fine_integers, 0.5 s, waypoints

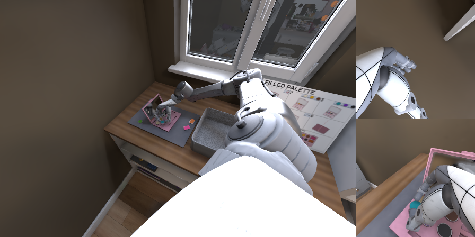R 537 -336 850, -37 49 -79, 80 60 0, 9, tips 17 33 123, 18 68 124, 7 49 68, -11 46 61. L 451 425 1298, 89 -39 -23, -35 -92 18, 104, tips 9 10 133, 25 -112 135, 6 -113 135, -11 -113 131. Base. Head -44 48. Camera 110 -54 1450, 48 -46 -75, -69 -72 0
53727,-33604,85050,-11322,-22565,-3813,914,1675,3303,12259,1806,6805,12385,708,4870,6776,-1102,4629,6061,45100,42542,129845,21995,-2454,16692,10370,877,987,13310,2491,-11248,13484,648,-11253,13532,-1138,-11327,13128,0,0,0,-7659,8433

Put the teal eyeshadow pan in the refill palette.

53477,-33051,83751,-11190,-22623,-3879,0,1675,3605,12165,1805,6501,12284,708,4770,7094,-1101,4496,6362,45087,42526,129848,21983,-2460,16705,10370,877,986,13311,2492,-11249,13484,648,-11251,13532,-1140,-11326,13128,-1,2,7,-7648,8430
